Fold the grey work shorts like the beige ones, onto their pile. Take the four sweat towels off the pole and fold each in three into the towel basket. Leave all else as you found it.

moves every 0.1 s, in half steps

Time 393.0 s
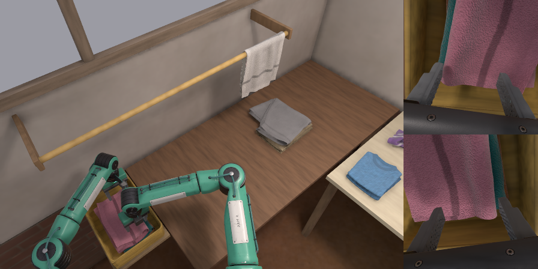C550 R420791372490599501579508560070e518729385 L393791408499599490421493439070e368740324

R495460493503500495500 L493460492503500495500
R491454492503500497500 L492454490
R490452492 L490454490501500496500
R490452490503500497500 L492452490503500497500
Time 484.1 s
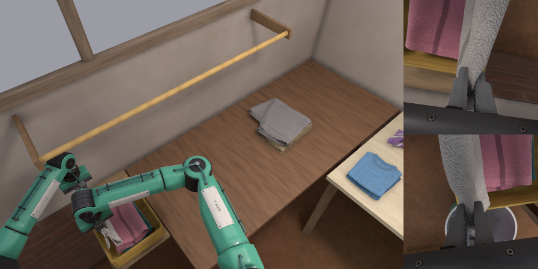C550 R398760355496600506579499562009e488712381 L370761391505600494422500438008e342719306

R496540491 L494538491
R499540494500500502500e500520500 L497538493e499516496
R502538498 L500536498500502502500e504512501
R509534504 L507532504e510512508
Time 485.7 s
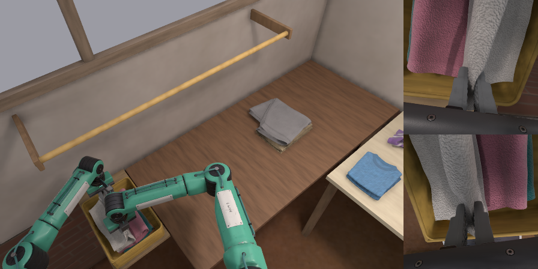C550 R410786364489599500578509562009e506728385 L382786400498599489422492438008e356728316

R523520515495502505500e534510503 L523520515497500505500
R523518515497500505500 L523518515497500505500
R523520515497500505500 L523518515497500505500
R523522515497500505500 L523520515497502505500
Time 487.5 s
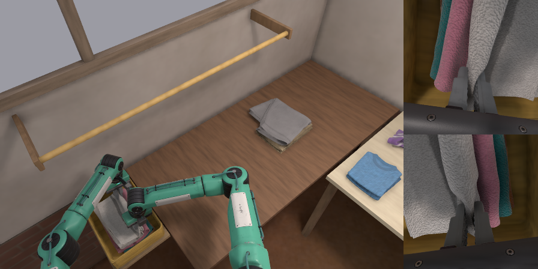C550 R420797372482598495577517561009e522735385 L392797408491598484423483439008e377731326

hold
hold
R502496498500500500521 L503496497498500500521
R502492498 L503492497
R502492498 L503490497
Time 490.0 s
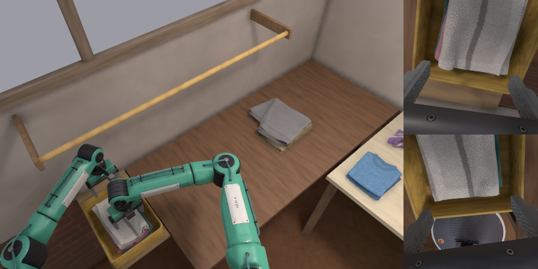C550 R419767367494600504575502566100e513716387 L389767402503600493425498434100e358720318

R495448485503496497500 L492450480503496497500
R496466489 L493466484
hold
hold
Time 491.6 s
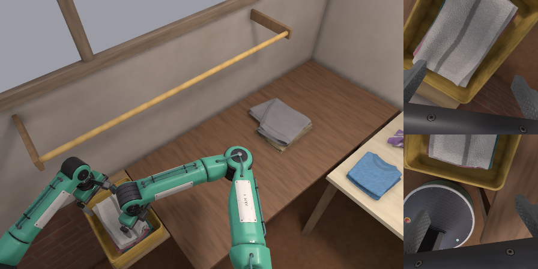C550 R434754358493599507544497590110e524708388 L391754379509600500456504410110e339721303

R548486476506468499500 L518486426505468495500
R547488473508468500500 L521486423505468495500
R547488473508468502500 L523486423505468495500
R549486474508468502500 L525488421507468495500
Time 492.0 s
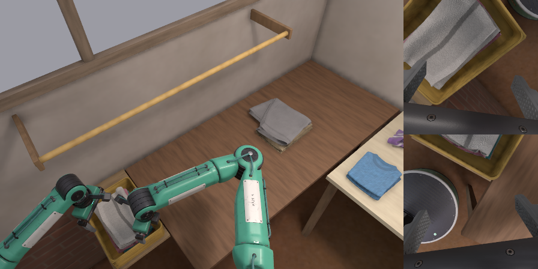C550 R444752353490599511521492597110e532707388 L395751363511599507478509403110e332724293

R549488474510468502500 L526490418507468495500
R549490472510468500500 L527490414505468495500e474502460
R547490473508468500500 L529488414505468495500
R542492476508470502500 L527490422505470495500
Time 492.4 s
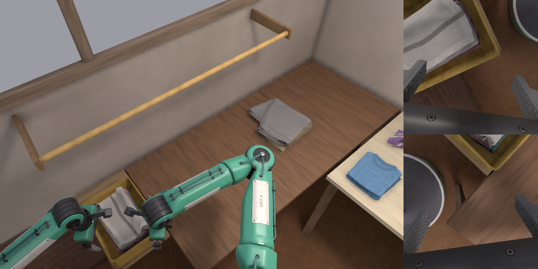C550 R454750348486598514497485599110e541706386 L401749346511598515503515401110e326724284

R535494481506476501500e536494493 L524494438505478495500
R523496487504486501500 L515496460503486497500
L506498481
hold
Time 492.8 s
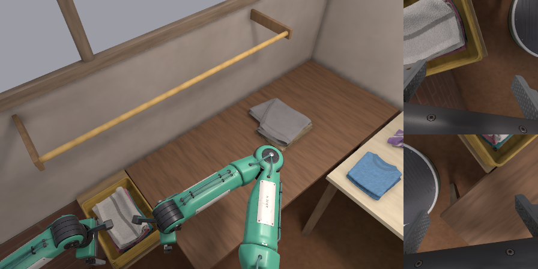C550 R459749345483597516486482597110e546705385 L404749337511597519515518403110e324724280

hold
hold
hold
L502498498
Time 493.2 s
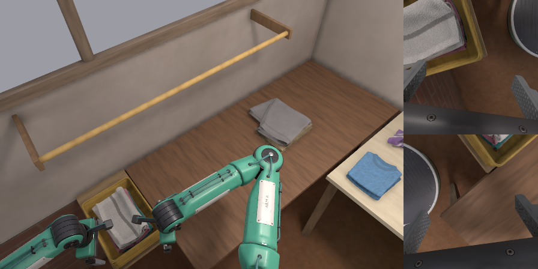C550 R459749345483597516486482597110e546705385 L404749337512597519514517403110e324725280

hold
L502498498
L502498498
hold
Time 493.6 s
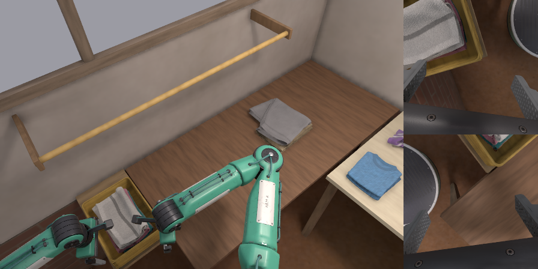C550 R459749345483597516486482597110e546705385 L404749337512597519514517403110e324724281

hold
hold
hold
hold
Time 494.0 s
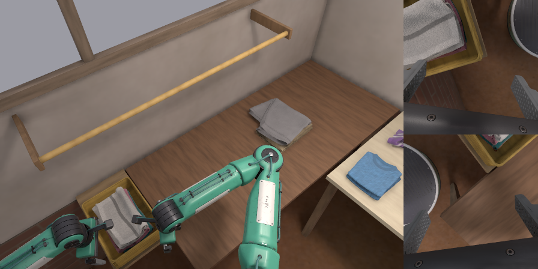C550 R459749345483597516486482597110e546705385 L404749337512597519514517403110e324724281

done
